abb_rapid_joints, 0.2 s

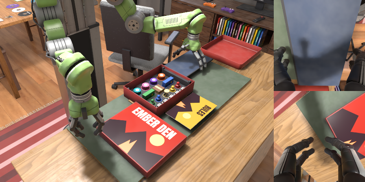R joints 19 -5 46 74 117 152 39, 475 -327 926, 0 1 -100, 51 86 1, 29, tips 18 -23 147, 18 23 147, -18 22 147, -18 -22 146. L joints 33 -12 33 83 131 133 98, 387 397 841, 0 0 -100, -100 0 0, 126, tips 19 92 134, 18 -92 134, -18 -91 135, -18 92 134. Torso joints 765. Base. Camera 986 -592 1546, -56 54 -63, 70 72 0
T_ROB_R: MoveAbsJ [18.5,-5.3,46.0,73.7,117.0,151.9,38.6], vmax, fine, tool0;
T_ROB_R: g_MoveTo 29.0;
T_ROB_R: Set_thumb [18.4,-22.5,146.8];
T_ROB_R: Set_index [18.4,22.5,146.8];
T_ROB_R: Set_middle [-18.4,21.8,146.8];
T_ROB_R: Set_ring [-18.4,-22.1,146.3];
T_ROB_L: MoveAbsJ [33.1,-11.7,33.3,83.3,131.0,132.8,98.1], vmax, fine, tool0;
T_ROB_L: g_MoveTo 126.1;
T_ROB_L: Set_thumb [18.5,92.0,134.5];
T_ROB_L: Set_index [18.4,-92.4,134.5];
T_ROB_L: Set_middle [-18.4,-91.2,135.3];
T_ROB_L: Set_ring [-18.4,92.5,134.4];
Set_torso [764.9];
Set_base [0.0,0.0,0.0];

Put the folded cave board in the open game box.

T_ROB_R: g_MoveTo 29.4;
T_ROB_R: Set_thumb [18.4,-22.7,146.9];
T_ROB_R: Set_index [18.4,23.1,146.4];
T_ROB_R: Set_middle [-18.4,21.5,146.7];
T_ROB_R: Set_ring [-18.4,-22.2,146.3];
T_ROB_L: MoveAbsJ [33.1,-11.7,32.7,83.5,131.7,131.8,98.8], vmax, fine, tool0;
T_ROB_L: Set_thumb [18.5,86.0,138.5];
T_ROB_L: Set_index [18.4,-84.4,139.5];
T_ROB_L: Set_middle [-18.4,-85.2,139.3];
T_ROB_L: Set_ring [-18.4,84.5,139.4];
Set_base [0.0,0.1,0.0];
